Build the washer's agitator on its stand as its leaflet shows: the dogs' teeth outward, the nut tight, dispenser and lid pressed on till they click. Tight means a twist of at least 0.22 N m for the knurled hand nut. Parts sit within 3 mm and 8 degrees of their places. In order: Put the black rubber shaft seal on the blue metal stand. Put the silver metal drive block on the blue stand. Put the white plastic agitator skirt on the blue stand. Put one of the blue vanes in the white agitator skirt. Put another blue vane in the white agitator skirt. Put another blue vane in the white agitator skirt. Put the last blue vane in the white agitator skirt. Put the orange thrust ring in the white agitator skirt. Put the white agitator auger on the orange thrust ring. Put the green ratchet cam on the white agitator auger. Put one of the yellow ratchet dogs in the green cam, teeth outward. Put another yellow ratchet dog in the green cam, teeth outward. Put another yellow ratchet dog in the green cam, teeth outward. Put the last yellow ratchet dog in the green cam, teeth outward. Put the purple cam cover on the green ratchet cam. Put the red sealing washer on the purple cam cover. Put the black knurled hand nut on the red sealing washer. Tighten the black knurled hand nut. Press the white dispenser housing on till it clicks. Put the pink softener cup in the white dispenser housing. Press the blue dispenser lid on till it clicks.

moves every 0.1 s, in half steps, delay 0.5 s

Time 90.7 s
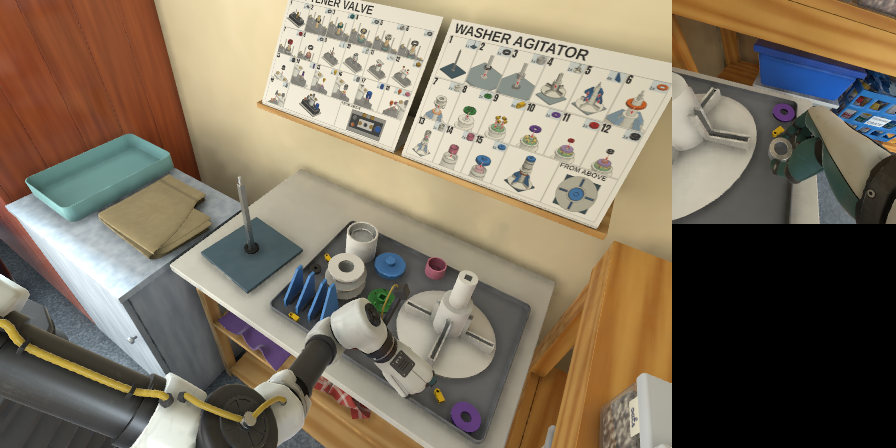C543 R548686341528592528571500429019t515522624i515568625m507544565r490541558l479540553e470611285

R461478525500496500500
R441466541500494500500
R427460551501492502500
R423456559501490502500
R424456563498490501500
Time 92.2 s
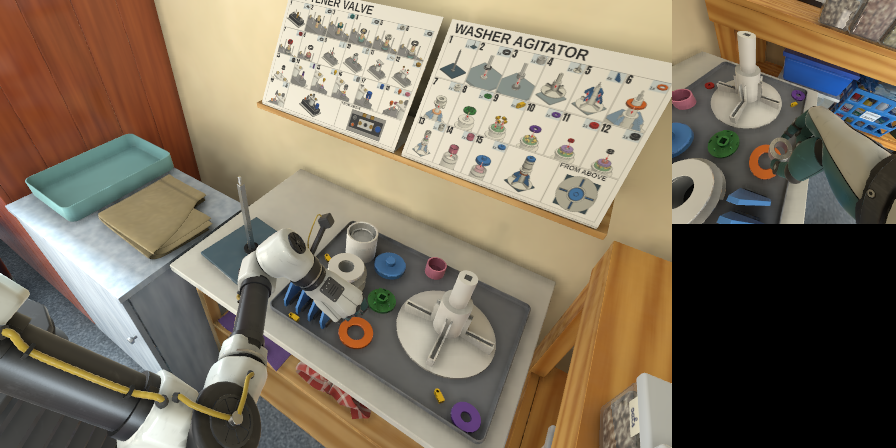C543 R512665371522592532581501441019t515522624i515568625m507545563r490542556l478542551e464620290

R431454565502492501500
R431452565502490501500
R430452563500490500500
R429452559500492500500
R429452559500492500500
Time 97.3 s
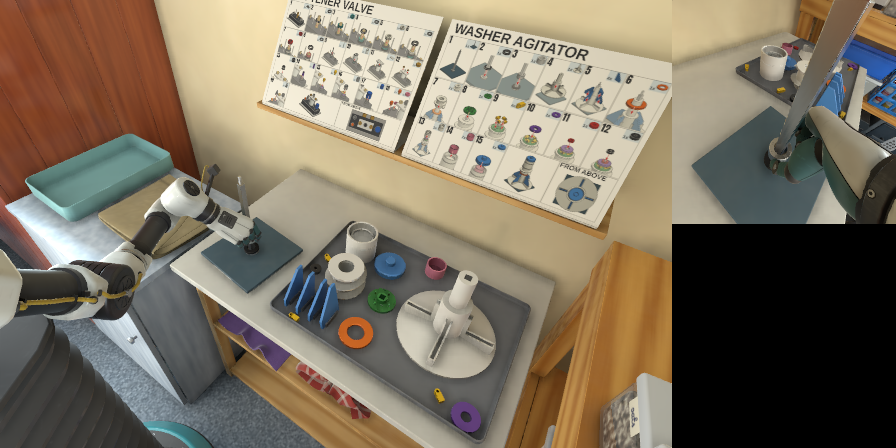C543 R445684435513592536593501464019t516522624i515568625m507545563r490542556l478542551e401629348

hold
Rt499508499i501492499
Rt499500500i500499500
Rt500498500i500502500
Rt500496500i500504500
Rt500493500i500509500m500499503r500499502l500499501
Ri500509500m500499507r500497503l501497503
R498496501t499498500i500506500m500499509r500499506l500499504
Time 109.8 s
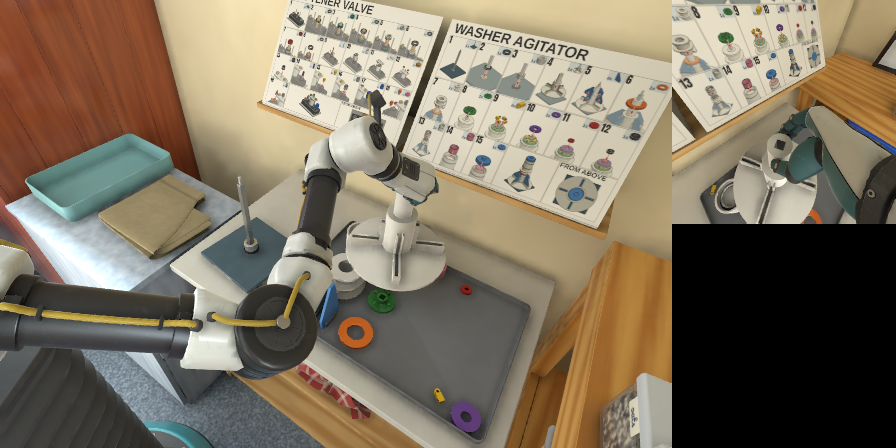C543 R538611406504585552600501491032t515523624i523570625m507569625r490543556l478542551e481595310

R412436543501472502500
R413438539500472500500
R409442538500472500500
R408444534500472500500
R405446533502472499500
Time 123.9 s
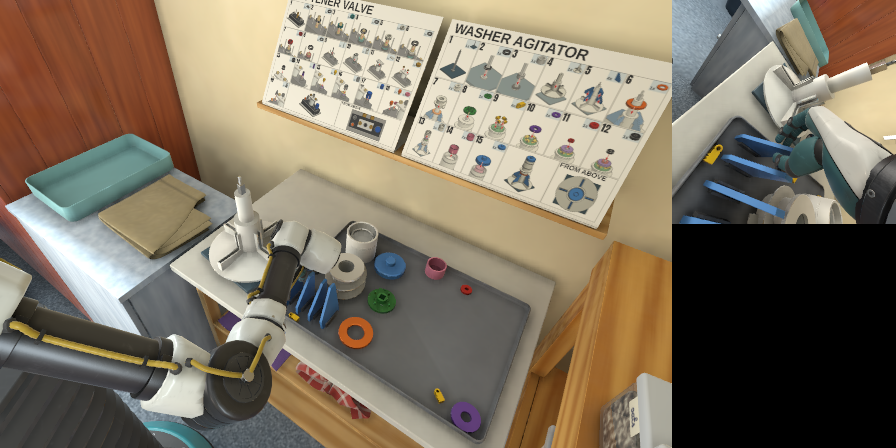C543 R481680400517596524418500558012t515533624i524560625m506560625r490540566l478539559e466618304

Rt501512496i499496498m500496497r500500498l501500499
Rt502519493i498494497m499492496r500500497l501500497
R498498501t502520492i498492496
R498496501i498491497m499491496r500500497
R498490501t502518493i498491496r500500497l501500497
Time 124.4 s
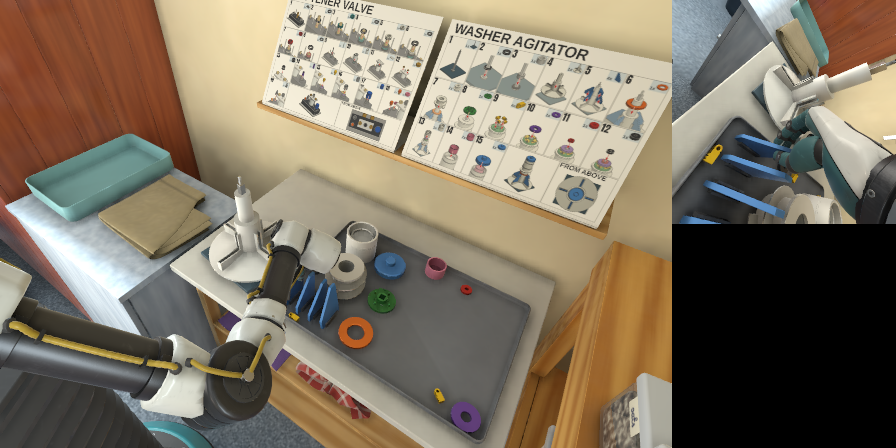C543 R481680400517596524418500558005t515536625i524555626m506555626r490540566l478539559e466618304

R498482501
R498472499r500500497
R498462499r500500497l500500498
R499444498
R498434499
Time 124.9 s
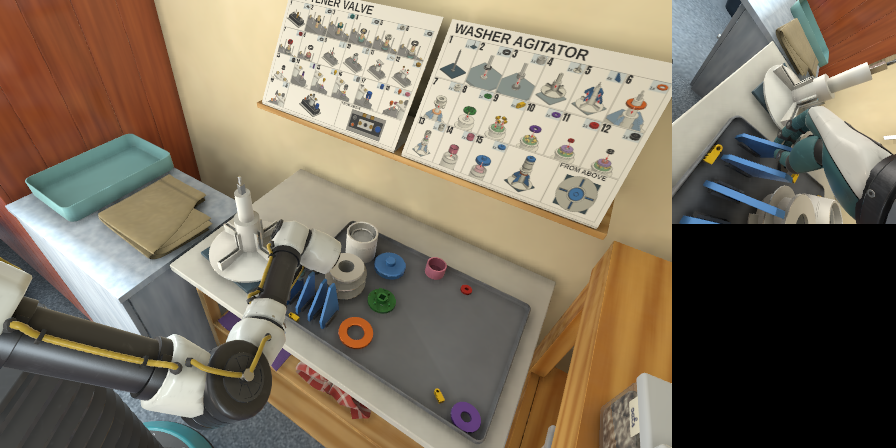C543 R481680400517596524418500558002t515538624i524555625m506555625r490540562l479539556e466618304

R496452501r499501498l500501499
hold
R498496501
Rr500501499l500501499
R499496502
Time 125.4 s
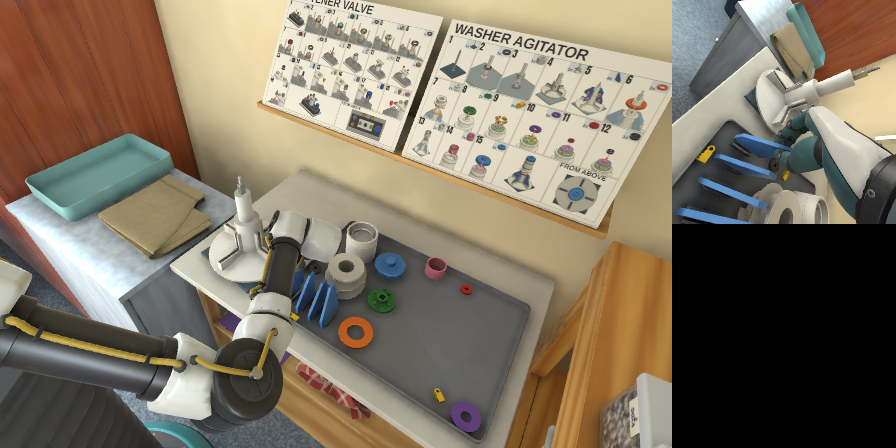C543 R481670400517596524418500558002t515538624i524555625m506555625r491540558l479539553e470614302

R503490518500508500500
R508484537500518500500t501517494r500502499l500501499
R512480557500528500500
R512476573500534500500
R506472581500538500500
R502470581500538500500
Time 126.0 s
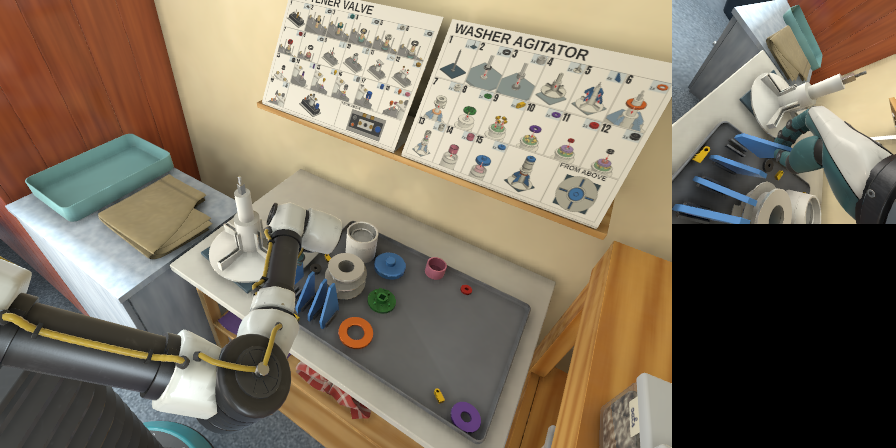C543 R481667401517596524418500558002t515538624i524555625m506555625r490541556l478541551e473610301

R494470583501538498500
R488470582501538498500
R480470578501538498500
R473468576501538498500
R465470574499538498500
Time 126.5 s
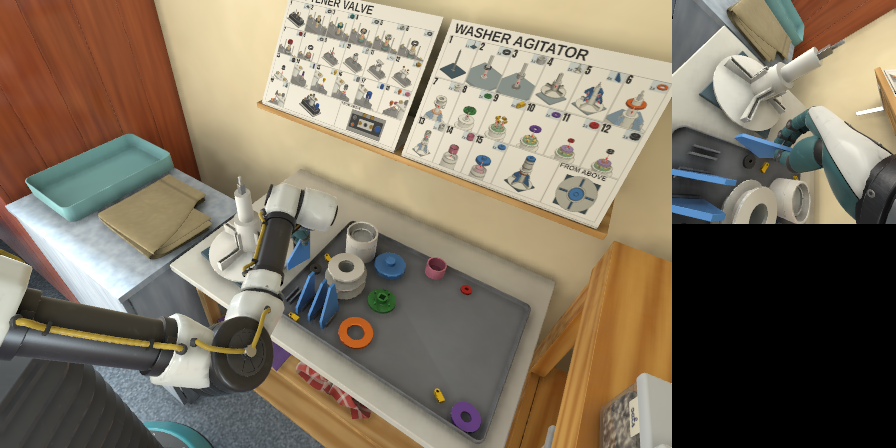C543 R484662416521596519435499576002t515538624i524555625m506555625r490543556l478542550e464618316

R460470571499538498500
R452470565501538498500
R444472561501538498500
R436474555502538499500
R430474546501536498500
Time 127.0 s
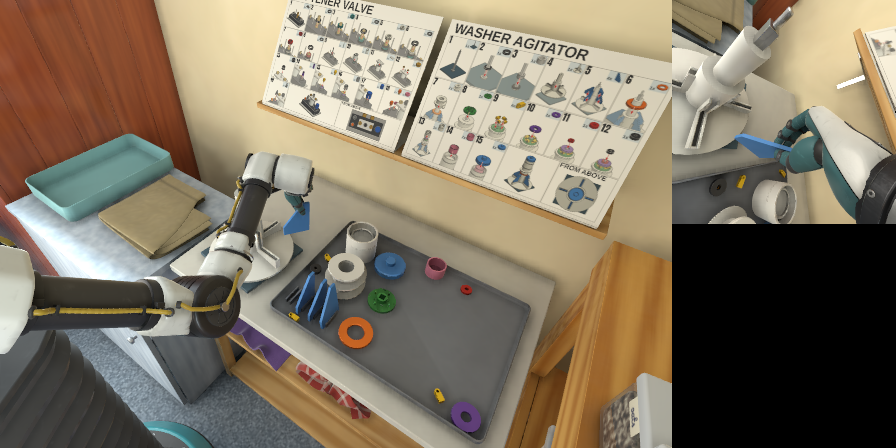C543 R481655437527596511466499594002t515538624i524555625m506555625r490543556l478542550e447622339

R422478534501536498500
R419480522501538498500
R419486506499538498500
R418488490500538500500
R423496470500536500500
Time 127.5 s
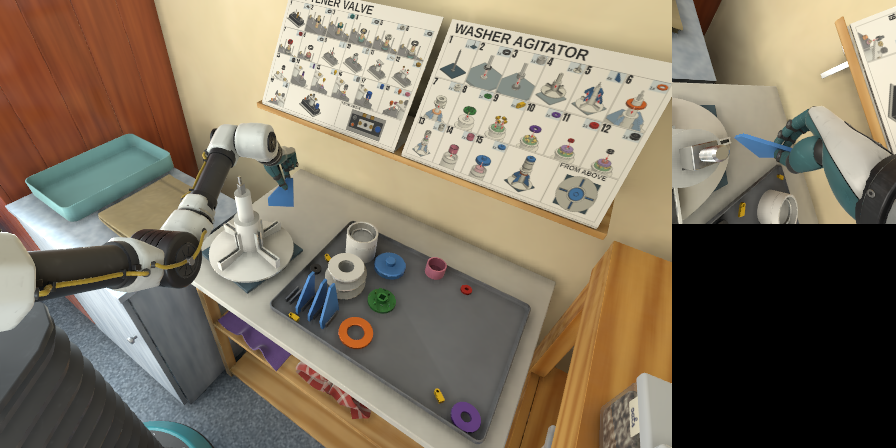C543 R468649455528596501500499600002t515538624i524555625m506555625r490543556l478542550e428617358

R431500455499536498500
R442502448499534498500
R456506446500530500500
R472518460500522500500
R488526480
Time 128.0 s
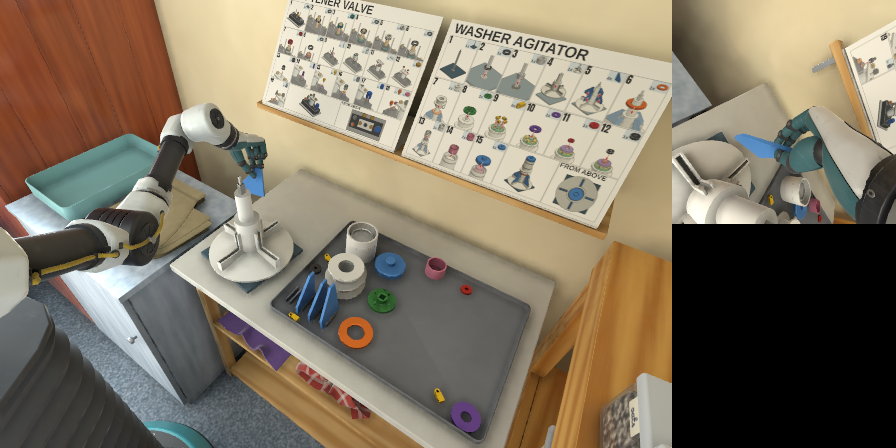C543 R447645459528596491534499594002t515538624i524555625m506555625r490543556l478542550e409614364

R496520493498504501500
hold
hold
hold
hold
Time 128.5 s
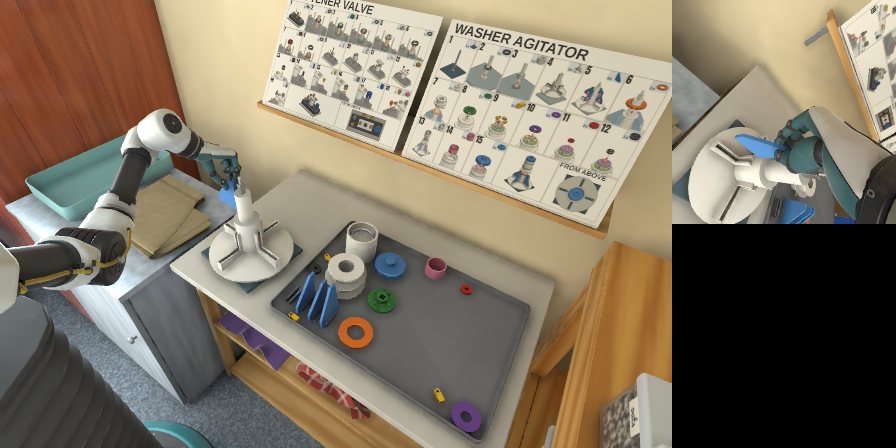C543 R434647447525596485559498580002t515538624i524555625m506555625r490543556l478542550e396620358

hold
hold
R499496496
hold
hold
hold
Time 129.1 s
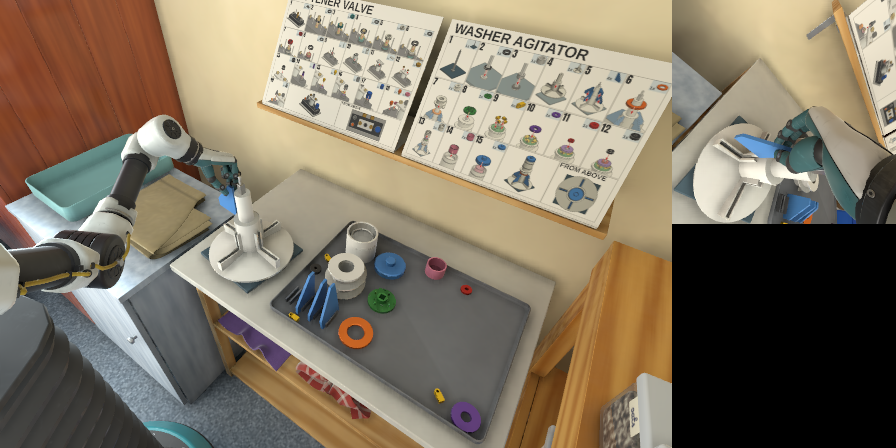C543 R433650446524596483561499579002t515538624i524555625m506555625r490543556l478542550e396620358

R501506496
R506514492
R504514493
R499510496500500500500
R498510499
R498508499
hold
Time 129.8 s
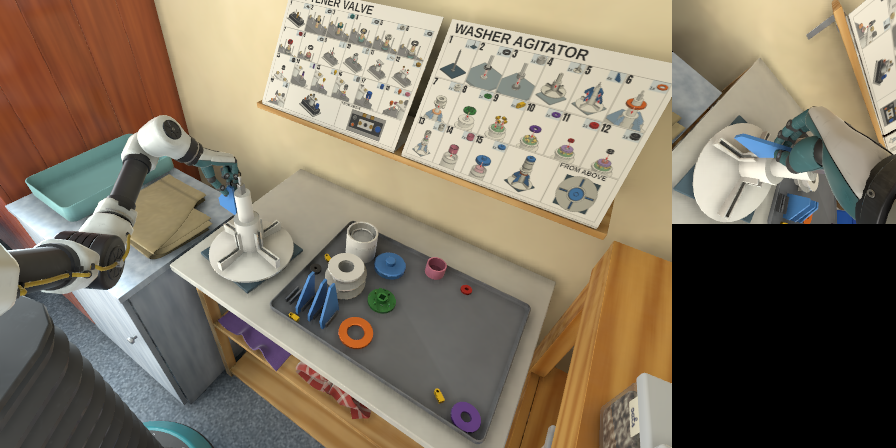C543 R434651446524596483561499579002t515538624i524555625m506555625r490543556l478542550e396621357

R497500497
hold
R498496499
hold
hold
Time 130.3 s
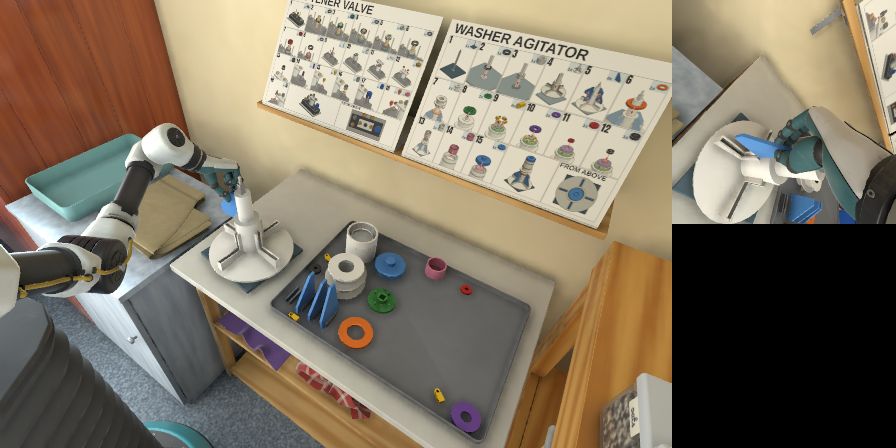C543 R435655445524596483561499579002t515538624i524555625m506555625r490543556l478542550e397622356

R499518496
R501538496
R501548496
R501542498500500500500
R501532496
R501520496
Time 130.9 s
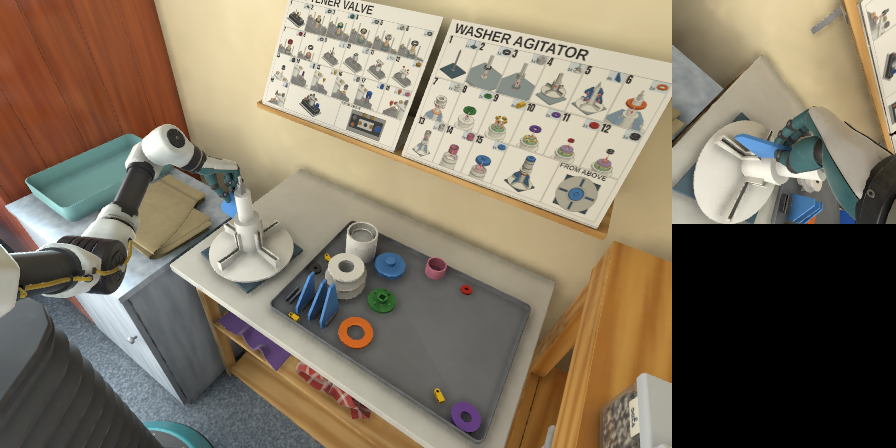C543 R434655445524596483561499579002t515538624i524555625m506555625r490543556l478542550e397622356

R501514496
R501512496
R501512496
R503512495
R503506495
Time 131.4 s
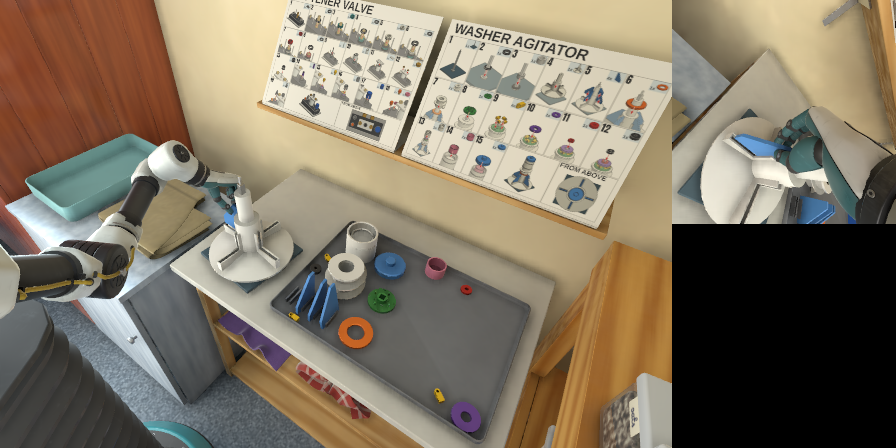C543 R434666445524596483561499579002t515538624i524555625m506555625r490543556l478542550e398624355

hold
R501498496
hold
Rt500513495i499493498m499493497
Rt500505499i500498500m500498499
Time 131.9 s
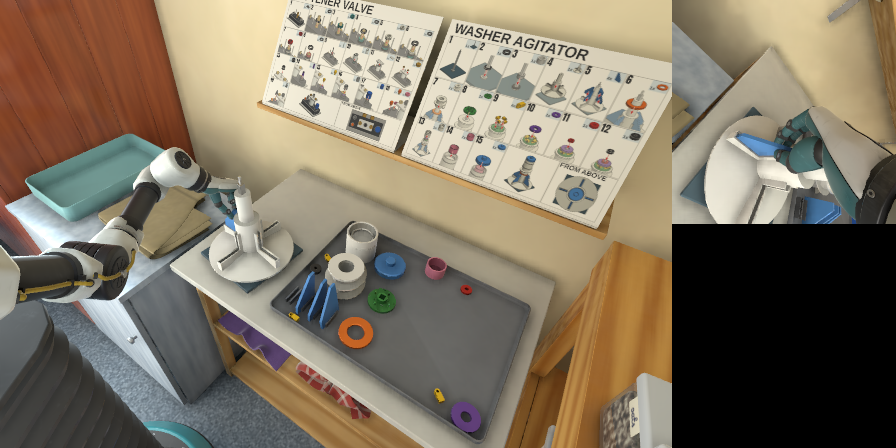C543 R434670445524596483561499579002t516538624i524555625m506555625r490543556l478542550e398624354

Rt500499500i500501500m500501500
Rt500497500i499503500m500503500
Rt500495500i500505500m500505500
Rt499492500i500508500m500509500r500498504l500499503
R499498498t499494500i500505500m500510500
Rm500505500r500498507l501498506
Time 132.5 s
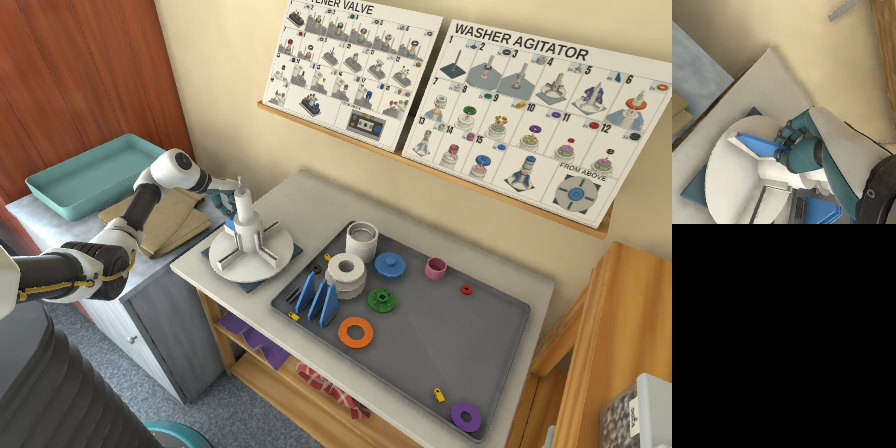C543 R434671445524596483561499579003t516537624i524556626m506555625r490543556l478542550e398624354

Rm500501500r500500504l500499503
Rm500498500r500500503l501498503
R498492499r500500502l501499503
R494482502
R491466505t500501500r500500502
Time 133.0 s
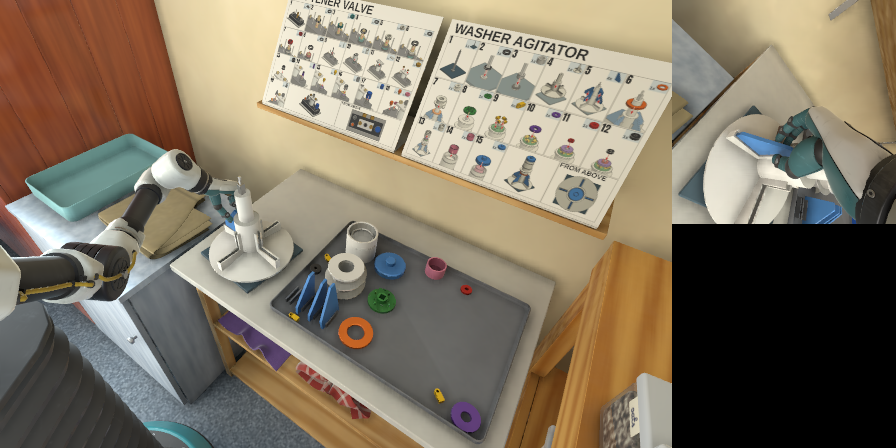C543 R435671445524596483561499579019t515530625i524563626m506564625r490541558l478541553e398624354

R484444509r500500502l500500501
R482432509l500500501
R485450506r500499501
hold
hold
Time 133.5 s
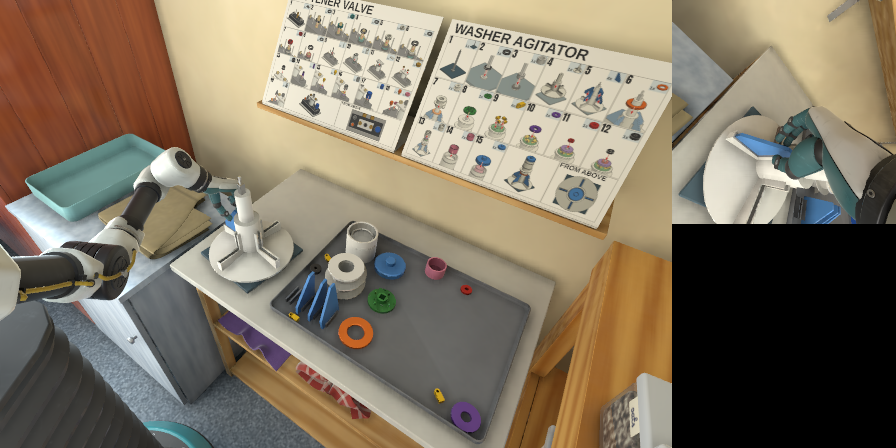C543 R434669445524596483561499579020t515529624i524564626m506564625r490541564l479539558e398624354

hold
hold
R505478511503506503500t500498500i500502500m500502500
R513456525506516507500
R527434538511524511500m500501500
R540422539514528515500
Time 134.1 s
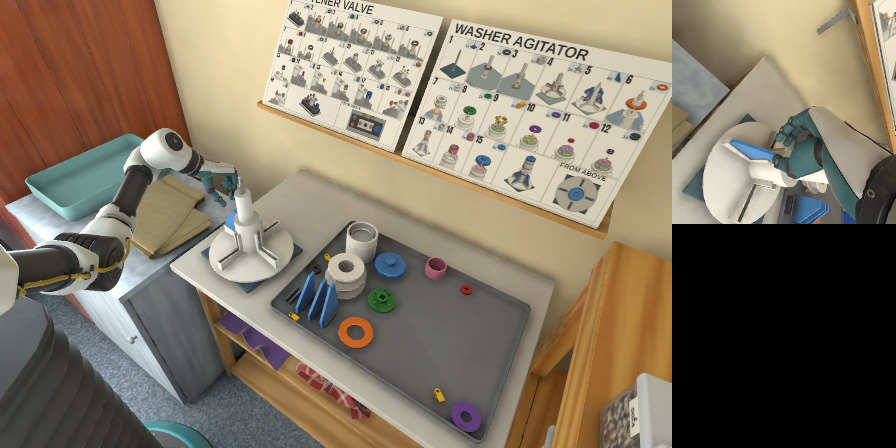C543 R432659447524596483561499579019t515530624i524564626m506564625r490540566l479539559e396621357

R558418530514532515500
R568428512514532513500
R582444488518532512500
R585464464518530512500
R584486445517530510500
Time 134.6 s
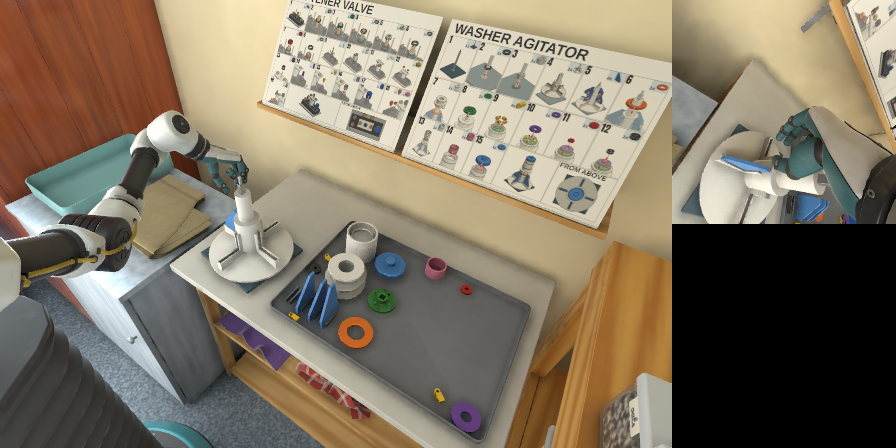C543 R436649453515598486571499571022t515528624i524565626m506565625r490540566l479539559e399615363

R579500434519532507500
R571514426519532507500
R565520422519532507500
R559528419518532505500
R554532417520532505500
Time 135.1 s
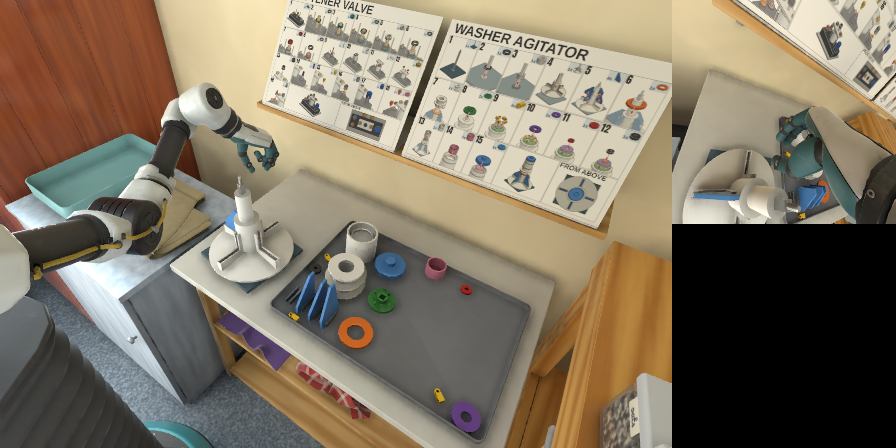C543 R454636454502600497587500550022t515528624i524566626m506565625r490540566l479539559e412609367

R549536416519530503500
R547540414519530501500
R540542414519532501500
R536544413521532500500
R532548414520532498500
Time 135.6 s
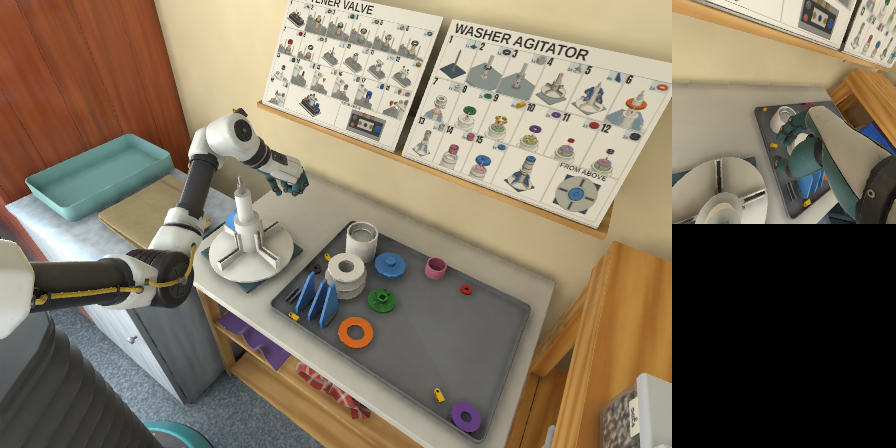C543 R475641433497598518598500519022t515528624i524566626m506565625r490540566l479539559e426624351

R528550415520532497500
R524552414520532497500
R521554413519532495500
R516554415519532493500
R512556416519532493500
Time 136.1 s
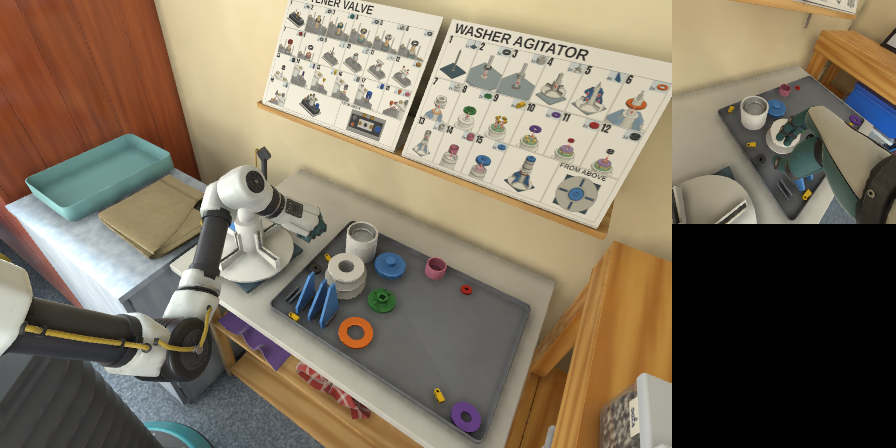C543 R487653411504593536599500490022t515528624i524566626m506565625r490540566l479539559e438634324

R507556421519530493500
R503552429516528491500
R499542444512522492500
R497530459509516493500
R498516480
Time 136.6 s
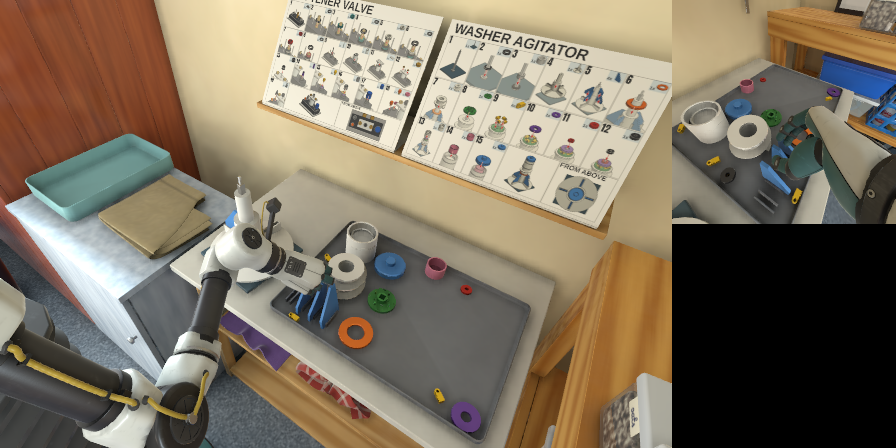C543 R494668388521585549592500461022t515528624i524566626m506565625r490540566l479539559e443636298

R498504494
hold
hold
hold
R499496502
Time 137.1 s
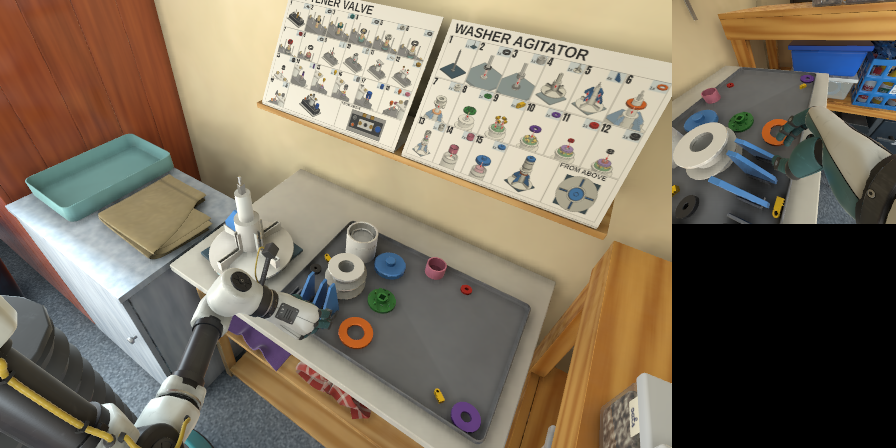C543 R495679372536577553582500443022t515528624i524566626m506565625r490540566l479539559e439636285

R499498504
R499498504
hold
R498498501500502500500
hold
R499500502
R503518510
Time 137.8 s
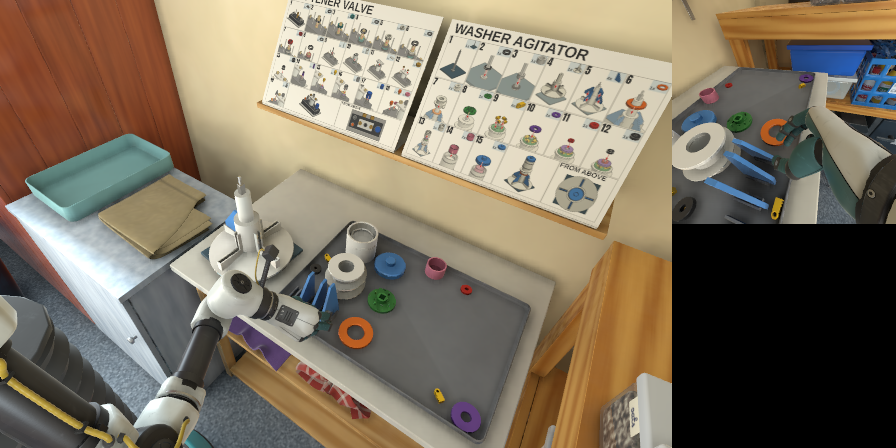C543 R495680373536577553582500443022t515528624i524566626m506565625r490540566l479539559e438637285

R506536515
R507536517
R506526515
R505512511
R504506505
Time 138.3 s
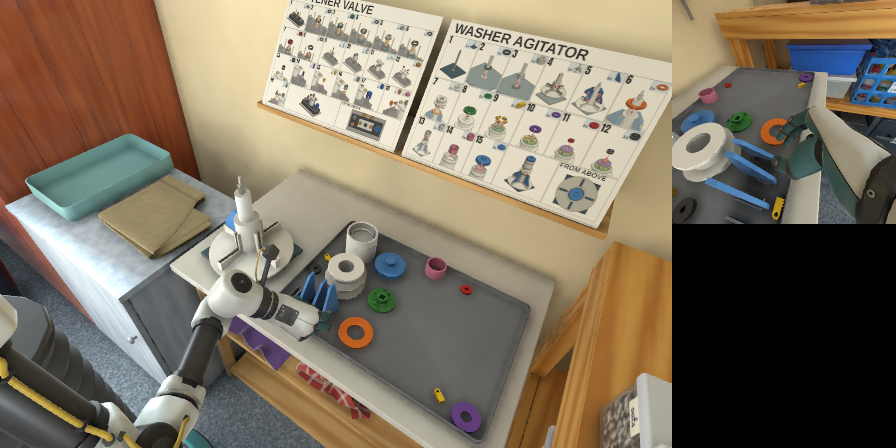C543 R495680373537577553582500443022t515528624i524566626m506565625r490540566l479539559e438637285

R506500500
R510496497
R512494499
R511490503
R511482511
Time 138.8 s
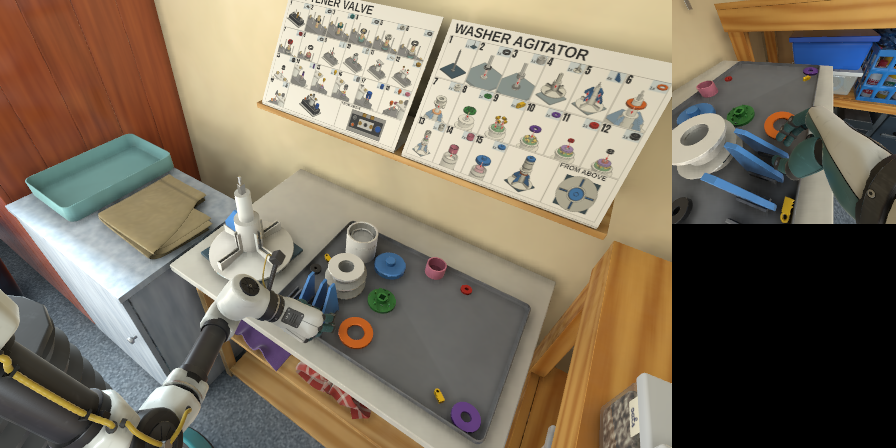C543 R498688377537577553582500443022t515528624i524566626m506565625r490540566l479539559e436639291

R510476520t500501500i500499500
R511474524t501506499i500497499m500498499
R509474525t500503500i500497500m500497500
R508480521t501506498i500497499m500497499
R504486515t501511497i499494499m500495499r500500497l500501498
